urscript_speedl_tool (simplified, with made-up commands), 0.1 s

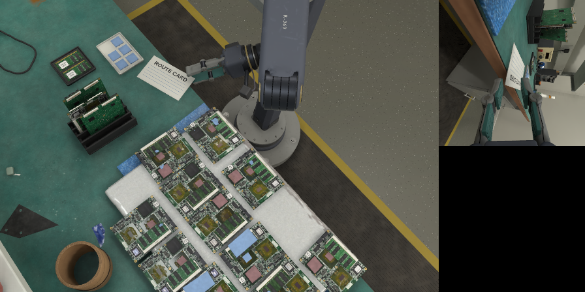R -23 911 561, -93 35 -14, -34 -94 -5, 30. Camera 925, 4 93 37, 100 -4 0

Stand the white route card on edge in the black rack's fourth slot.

speedl(in_tool([-0.001, 0.011, 0.034, 0.00, 0.00, 0.00]), a=5)
rq_move(175)
